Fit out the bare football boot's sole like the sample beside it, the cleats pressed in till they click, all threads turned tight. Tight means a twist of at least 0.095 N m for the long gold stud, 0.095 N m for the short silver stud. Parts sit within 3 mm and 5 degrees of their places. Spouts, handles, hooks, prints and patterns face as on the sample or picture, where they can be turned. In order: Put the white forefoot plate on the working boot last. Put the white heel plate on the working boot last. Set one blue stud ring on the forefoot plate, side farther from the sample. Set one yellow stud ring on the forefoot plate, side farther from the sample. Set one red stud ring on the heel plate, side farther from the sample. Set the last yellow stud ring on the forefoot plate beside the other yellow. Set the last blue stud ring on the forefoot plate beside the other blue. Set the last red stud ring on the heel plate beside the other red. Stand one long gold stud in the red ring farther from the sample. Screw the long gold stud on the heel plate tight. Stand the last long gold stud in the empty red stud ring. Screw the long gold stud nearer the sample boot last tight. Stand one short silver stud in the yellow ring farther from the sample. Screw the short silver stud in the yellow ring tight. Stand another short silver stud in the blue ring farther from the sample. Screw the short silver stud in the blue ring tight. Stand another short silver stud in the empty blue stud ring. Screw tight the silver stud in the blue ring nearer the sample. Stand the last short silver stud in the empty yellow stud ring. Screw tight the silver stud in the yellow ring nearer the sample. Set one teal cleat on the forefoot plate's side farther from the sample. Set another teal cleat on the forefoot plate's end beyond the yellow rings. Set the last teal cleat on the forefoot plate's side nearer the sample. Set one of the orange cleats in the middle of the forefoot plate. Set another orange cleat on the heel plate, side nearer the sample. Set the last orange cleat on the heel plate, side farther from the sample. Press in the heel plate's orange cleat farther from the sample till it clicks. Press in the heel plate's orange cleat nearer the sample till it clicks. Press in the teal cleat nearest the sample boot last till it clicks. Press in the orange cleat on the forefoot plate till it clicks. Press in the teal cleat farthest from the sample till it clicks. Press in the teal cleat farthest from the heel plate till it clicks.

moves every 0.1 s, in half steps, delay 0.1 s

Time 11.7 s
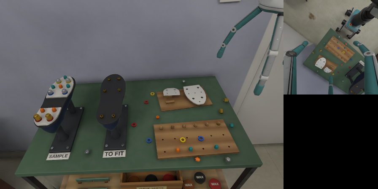C542 R570572343500600500402500482175t500404700i583548700m417548700e641541309

R498498498
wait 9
B501503499
B502511497
B504522494
B507534490
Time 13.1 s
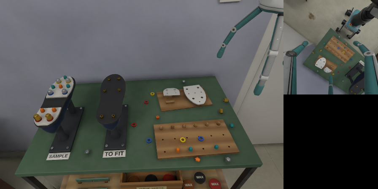C542 R569572343500600500402500482175t500404700i583548700m417548700e639540309

B510545487
B512553484
B513560483
B514564481
